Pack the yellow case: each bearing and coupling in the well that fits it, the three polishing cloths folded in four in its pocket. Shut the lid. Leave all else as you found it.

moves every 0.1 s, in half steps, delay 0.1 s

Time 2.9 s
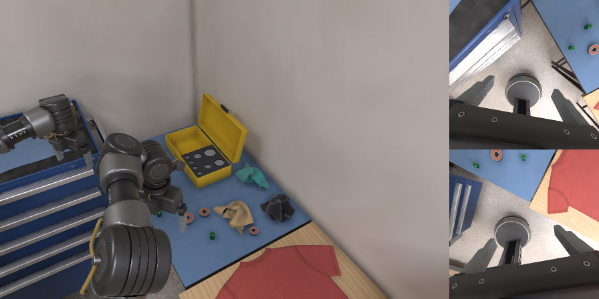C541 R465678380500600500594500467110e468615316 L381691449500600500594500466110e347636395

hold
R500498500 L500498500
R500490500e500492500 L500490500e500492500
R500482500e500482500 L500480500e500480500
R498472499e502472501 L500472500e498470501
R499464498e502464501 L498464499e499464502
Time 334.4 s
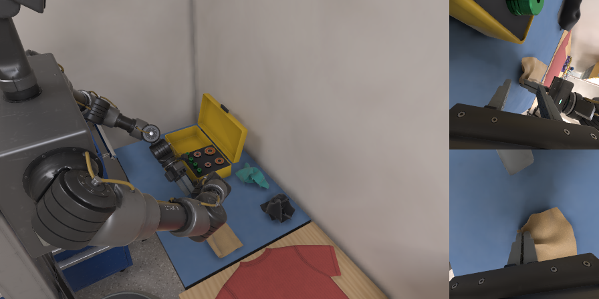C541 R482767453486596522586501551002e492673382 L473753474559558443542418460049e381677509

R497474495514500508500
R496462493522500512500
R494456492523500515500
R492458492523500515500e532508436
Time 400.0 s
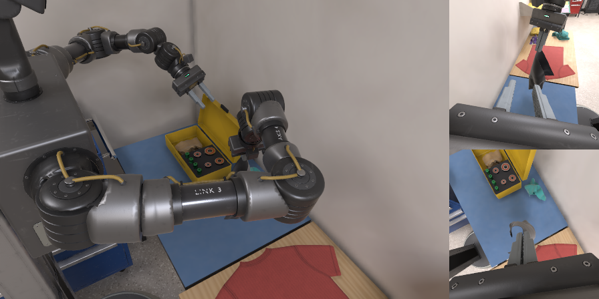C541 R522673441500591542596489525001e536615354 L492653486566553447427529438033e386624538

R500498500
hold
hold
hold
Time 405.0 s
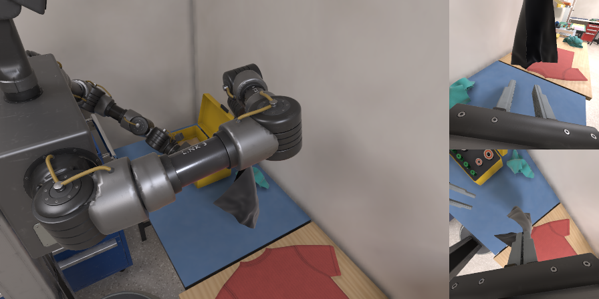C541 R525673442515598511599485506001e526591379 L486717465581536454447514416033e374669517

R504500501481514495500e460470555 L492500477493486502500
R504500501481514493500e456470554 L492500477493486502500
R504502501483514493500e453474558 L491500479493484504500
R503500503483514495500e452480555 L489502478493484504500
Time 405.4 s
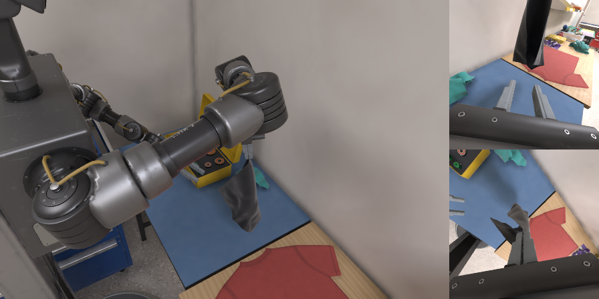C541 R526674443519598496598481499001e517585390 L485717461585536461456508411033e371673513

R503498503483514495500e450486555 L489502478495486503500
R504500501483514495500e448490554 L489502478495486503500
R504500501483512493500 L491500481495486503500
R502498501487510494500 L492500485495490503500
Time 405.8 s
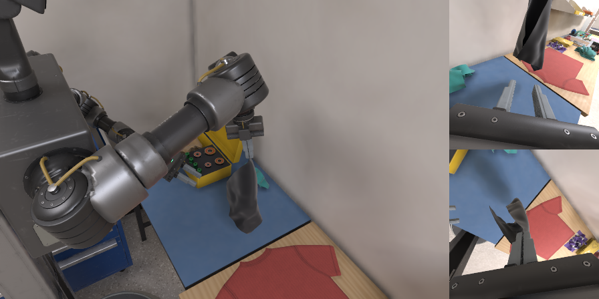C541 R526674443521597484597478492001e509583398 L483717457587537468464504407033e369676510

R500500500489508495500e466506532 L495500488495492503500
R502500501492506498500 L496500491498494501500
R502500501496504499500 L500500494498496499500
L499502498500498500500
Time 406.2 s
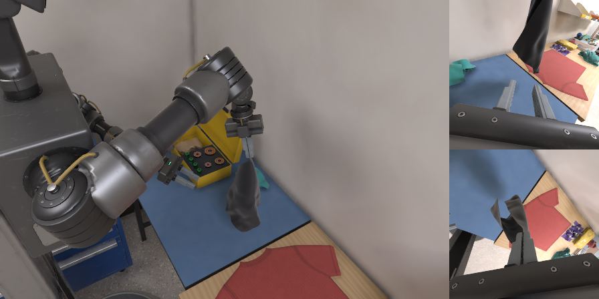C541 R526674444522594475596474488001e501584406 L481717454589537473470500405033e367679506

hold
hold
hold
hold
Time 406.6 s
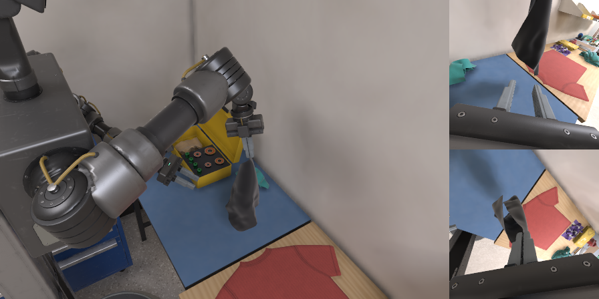C541 R527674444522594474596474488001e501584406 L481718454589538473471500404033e367679506

hold
hold
hold
hold
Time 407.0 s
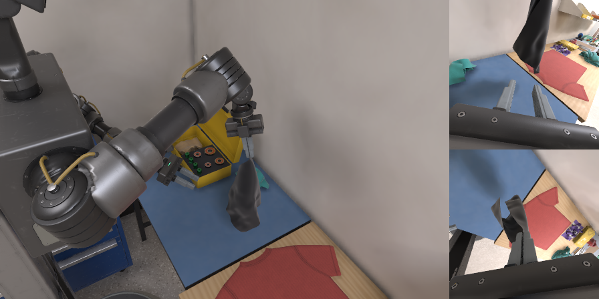C541 R527674444522594474596474488001e501584406 L481718454589537473471500404033e367679506

hold
hold
hold
hold
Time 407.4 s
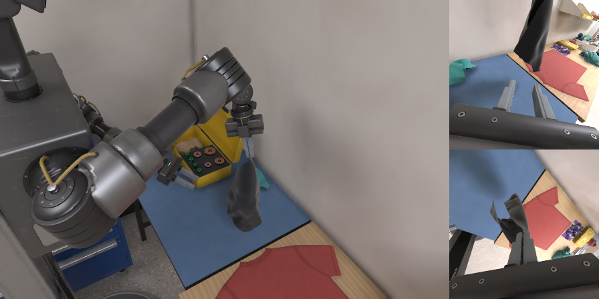C541 R527674444522594475596474488001e501584406 L481718454589538473471500404033e367679506

hold
hold
hold
hold
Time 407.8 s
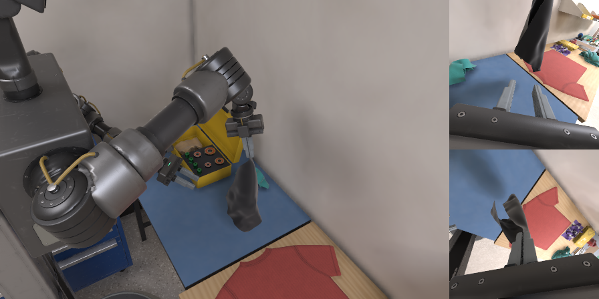C541 R527674444522594475596474488001e501584406 L481718454589537473471500404033e367679506

hold
hold
hold
hold
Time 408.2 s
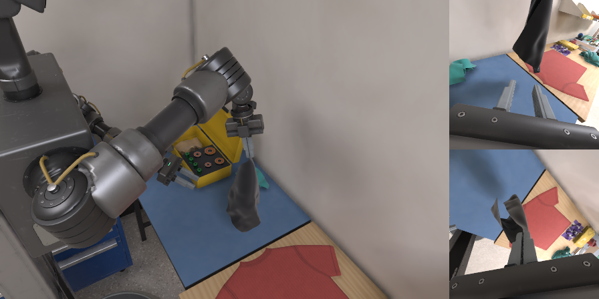C541 R527674444522594475596474488001e501584406 L481718454589537473471500404033e367679506

hold
hold
hold
hold
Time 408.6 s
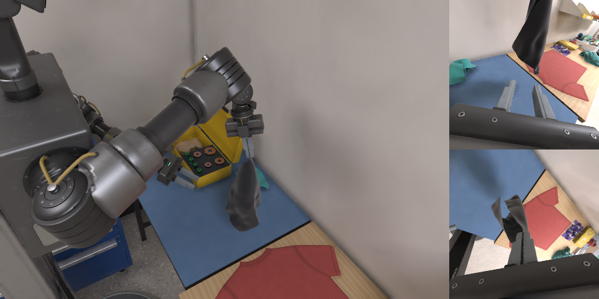C541 R527674444522594475596474488001e501584406 L481718454589537473471500404033e367679506

hold
hold
hold
hold
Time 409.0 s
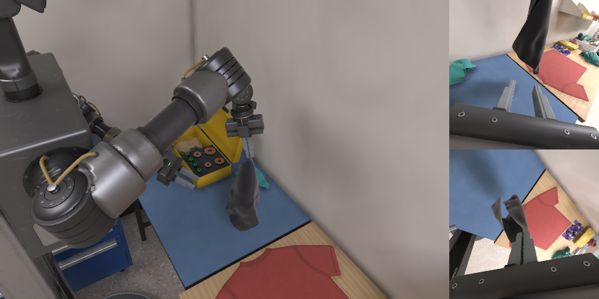C541 R527674444522594475596474488001e501584406 L481718454589537473471500404033e367679506

hold
hold
hold
hold
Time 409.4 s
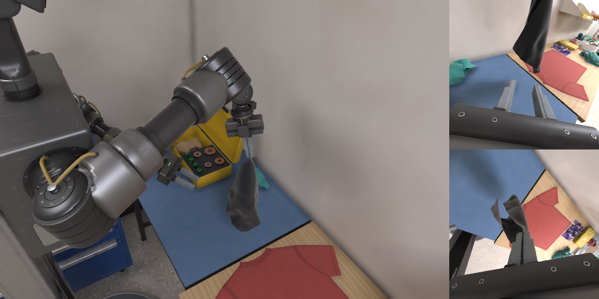C541 R527674444522594475596474488001e501584406 L481718454589537473471500404033e367679506

hold
hold
hold
hold
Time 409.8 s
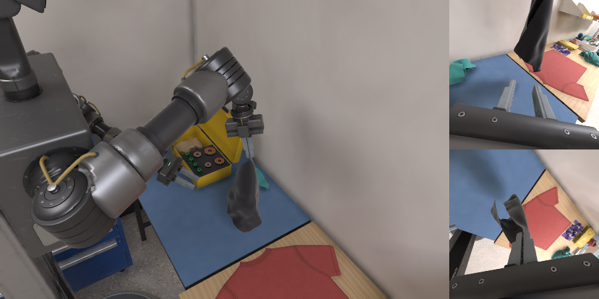C541 R527674444522594475596474488001e501584406 L481718454589537473471500404033e367679506

hold
hold
L509506496498496493500
L519514491498490485500
L525522486498486479500
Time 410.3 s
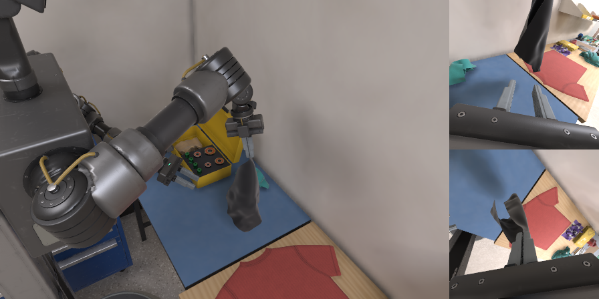C541 R527674444522594475596474488001e501584406 L482718454590536474472500404033e367680505

L527524485497484474500
L528526487497484472500
L528528487497482472497
L528526487497482474497
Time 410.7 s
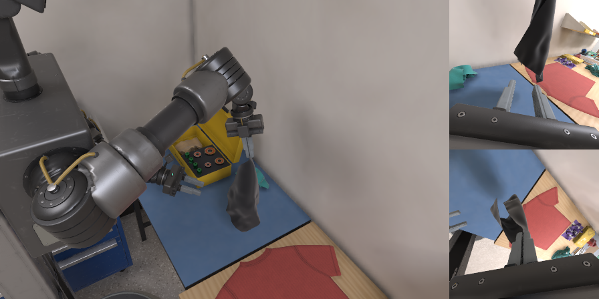C541 R527674444522594475596474488001e501584406 L488724451597517484483502401033e369691488

L527528485497482474500
L527526487497482474500
L527526487497482474500
L528524489497482472500
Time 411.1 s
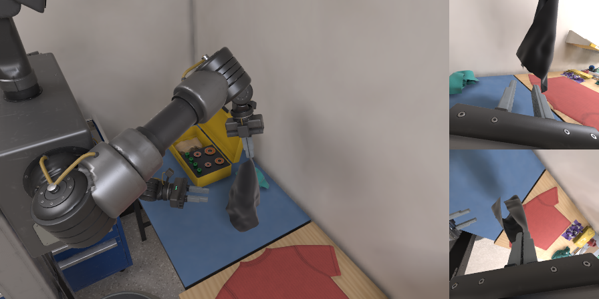C541 R527674444522594475596474488001e501584406 L494729449600499496496502400030e375698470

L530520490497484474500
L543510493498490485500
L557500497
L566494502500498500500
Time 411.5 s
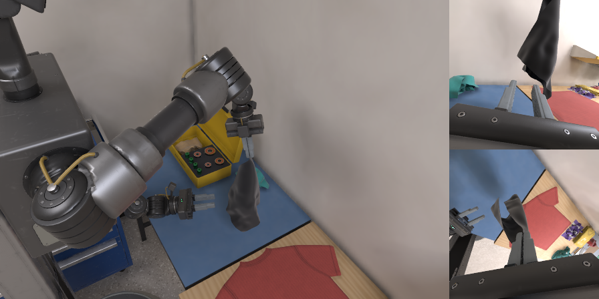C541 R527674444522594475596474488001e501584406 L500732447599485504504500400030e384700458

L563492503
L557490503
L547492503
L537492502
